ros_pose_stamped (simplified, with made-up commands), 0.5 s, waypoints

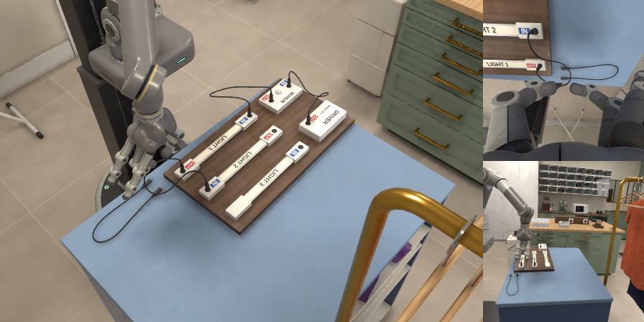R 452 -228 1035, -7 -1 -100, 2 -100 0, 21, tips 0 -24 158, 30 124 157, 0 21 160, -30 124 157. Base. Camera 1172 -621 1988, -46 43 -77, 72 70 -3
pose: {position: {x: 0.4516, y: -0.2281, z: 1.0352}, orientation: {x: 0.999, y: 0.009, z: -0.035, w: 0.002}}
gripper: {position: 0.0212}
thumb: {thumb_x: 0.0000, thumb_y: -0.0236, thumb_z: 0.1577}
index: {index_x: 0.0303, index_y: 0.1245, index_z: 0.1572}
middle: {middle_x: 0.0000, middle_y: 0.0210, middle_z: 0.1598}
ring: {ring_x: -0.0303, ring_y: 0.1245, ring_z: 0.1566}
base: {forward: 0.0000, left: 0.0000, turn_left: 0.000}

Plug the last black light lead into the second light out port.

pose: {position: {x: 0.4234, y: -0.2642, z: 1.0150}, orientation: {x: 0.952, y: -0.261, z: -0.156, w: -0.041}}
gripper: {position: 0.0214}
thumb: {thumb_x: 0.0000, thumb_y: -0.0237, thumb_z: 0.1576}
index: {index_x: 0.0303, index_y: 0.1244, index_z: 0.1577}
middle: {middle_x: 0.0000, middle_y: 0.0217, middle_z: 0.1599}
ring: {ring_x: -0.0303, ring_y: 0.1240, ring_z: 0.1572}
base: {forward: 0.0001, left: 0.0000, turn_left: 0.000}
